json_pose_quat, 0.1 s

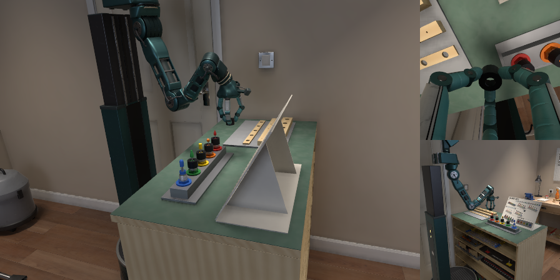R 479 -65 1009, 0 0 -100, -73 -68 -1, 27, tips 0 -21 152, 19 11 151, -19 11 152. Base. Camera 905 -1141 1332, -41 85 -33, 91 42 -7
{"arm": {"position": [0.479, -0.065, 1.009], "rotation": [0.003, -0.917, 0.399, -0.001], "gripper": 0.027, "thumb": [0.000, -0.021, 0.152], "index": [0.019, 0.011, 0.151], "middle": [-0.019, 0.011, 0.152]}, "base": [0.000, 0.000, 0.000]}

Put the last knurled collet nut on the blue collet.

{"arm": {"position": [0.480, -0.119, 1.014], "rotation": [-0.002, -0.912, 0.411, 0.000], "gripper": 0.012, "thumb": [0.000, 0.006, 0.136], "index": [-0.012, -0.007, 0.128], "middle": [0.015, -0.009, 0.127]}}
